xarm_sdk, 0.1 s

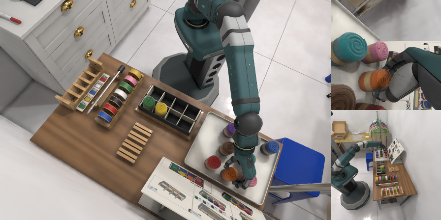R 290 731 869, 34 4 -94, -13 99 0, 44, tips 15 18 124, 21 78 126, 4 76 125. Base. Camera 589 676 1632, -21 -32 -92, -91 40 7
arm.set_servo_cartesian([290.3, 731.1, 868.5, -179.8, 20.0, -172.6])
arm.set_gripper_position(389)
arm.move_thumb(15.3, 18.1, 124.3)
arm.move_index(21.0, 77.7, 125.5)
arm.move_middle(3.9, 76.5, 125.1)
base.move(0.0, 0.0, 0.0)

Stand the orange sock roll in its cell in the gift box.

arm.set_servo_cartesian([290.3, 731.4, 874.2, -179.8, 20.0, -172.6])
arm.set_gripper_position(251)
arm.move_thumb(16.3, 30.4, 122.5)
arm.move_index(20.4, 67.6, 124.4)
arm.move_middle(4.3, 70.6, 124.1)
